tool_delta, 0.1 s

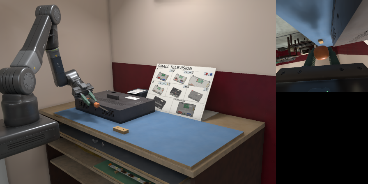R -267 369 1390, 59 54 -60, 76 -11 64, 32. Base. Camera 482, -1 23 97, 100 4 0

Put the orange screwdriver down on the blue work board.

R538486520499493486468 B500500500
